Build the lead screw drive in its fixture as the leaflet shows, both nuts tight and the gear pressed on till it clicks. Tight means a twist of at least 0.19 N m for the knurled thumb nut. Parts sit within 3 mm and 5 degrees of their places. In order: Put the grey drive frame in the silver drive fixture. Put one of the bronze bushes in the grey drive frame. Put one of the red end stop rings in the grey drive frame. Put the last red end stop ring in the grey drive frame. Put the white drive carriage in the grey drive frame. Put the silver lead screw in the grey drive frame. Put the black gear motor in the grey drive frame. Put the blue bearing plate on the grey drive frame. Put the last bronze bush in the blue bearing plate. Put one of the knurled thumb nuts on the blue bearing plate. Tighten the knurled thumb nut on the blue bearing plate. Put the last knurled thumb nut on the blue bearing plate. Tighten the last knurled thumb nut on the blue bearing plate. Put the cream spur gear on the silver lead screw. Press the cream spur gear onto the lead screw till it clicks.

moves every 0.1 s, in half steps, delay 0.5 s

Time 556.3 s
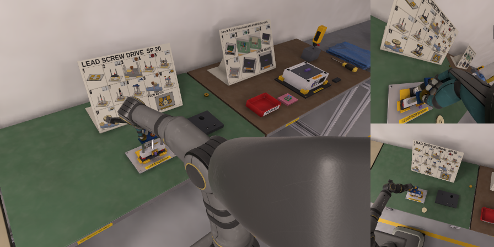C542 R477662415500600500543500590011t514528604i520551605m506550605e515598333

hold
hold
hold
R497504500498488501500m500507503
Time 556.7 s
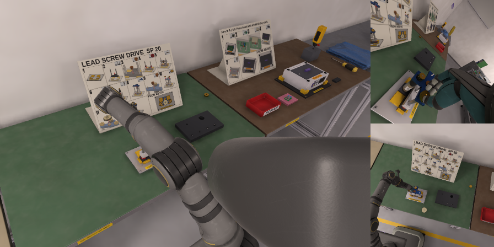C542 R477661415500600500593499537011t513527604i520551605m505550605e501611342

R497496500498470501500
R498494501500434500500
R501496502500400500500m500506503
R503498500500374500500
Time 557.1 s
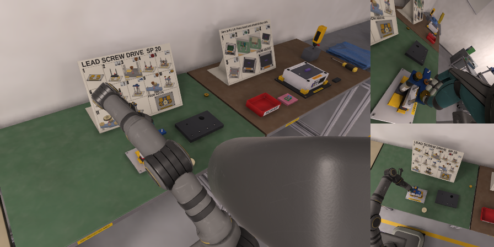C542 R477662415500600500596500529011t513527604i520551605m505551605e500612343

R502498499500362500500m500497498
R500498497501358502500m500495497
R502498499500358503500
R502498499500364503500m500497499
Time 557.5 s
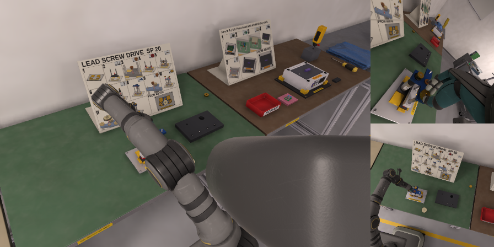C542 R476661415500600500588500548014t513527604i520551605m505555607e505606337

R500498500500370503500
R501498502501378502500m500499500e557490508
R502498506501382502500
R505498506501384502500e540504540
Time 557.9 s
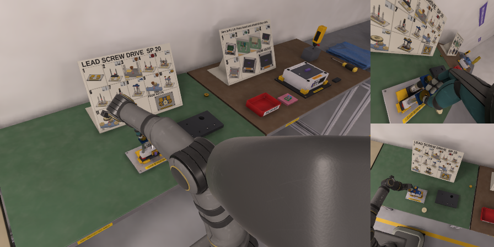C542 R476661415501600499531500595013t513527604i520551605m505554606e521595329

R502498506501378504500
R499496506499372506500
R498496504499364506500
R498496504498360504500i500501500
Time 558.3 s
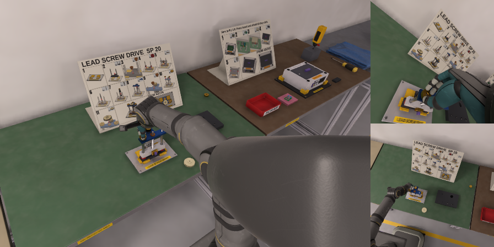C542 R476661414501600498460502592012t512527604i520551605m505551605e531592329

R498496504498356504500
R501498504497356502500
R502500503497356502500
R504502502497370502500
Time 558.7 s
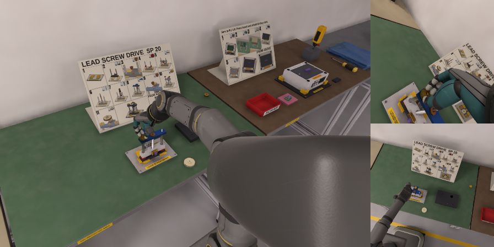C542 R477661414502600500412502547012t512527604i520551605m505551605e534595339

R504510502496414501500i500499500
R504516502497472500500
R503516500497540500500
R503514500499594498500
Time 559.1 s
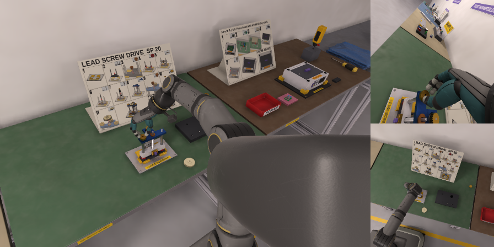C542 R476661415501600501404502470012t512527604i520552605m505551605e533606357

R504514502497628500500
R506512501497642500500t501501500m500502502
R506512501498646501500
R506514501498646501500m500503502
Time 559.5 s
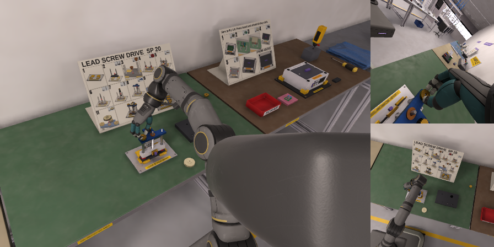C542 R476662415500600501426500433012t512527604i520551605m505551604e529614364

R506514501498644501500t503501500
R504514499497640500500t503501500m501503503
R504514499498630501500m501503503e475480430
R502514499498622501500t503501500e466490448
